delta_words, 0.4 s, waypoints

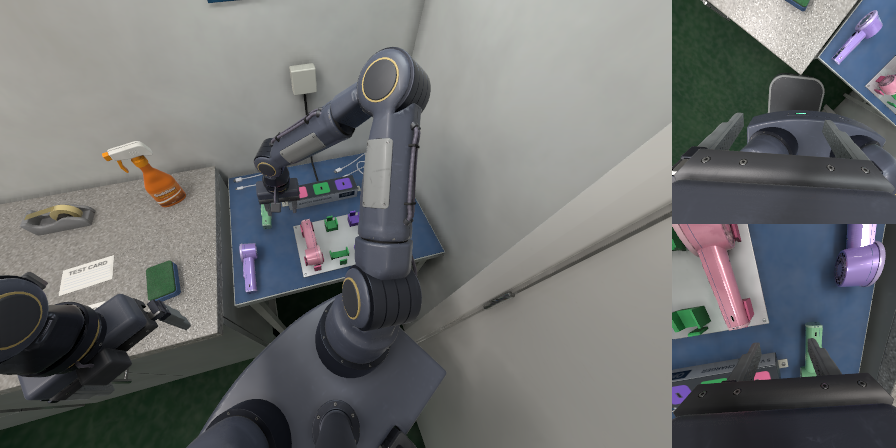R -166 643 456, -8 100 4, -98 -7 -20, 64. L -286 427 41, 0 100 0, 69 0 72, 110. Base. Head -45 58. Camera 736, 0 85 53, 100 0 0

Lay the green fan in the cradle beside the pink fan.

R left 67 away 90 tipaway 2 cw 2 tipleft 3 L right 0 B500500500 E501500
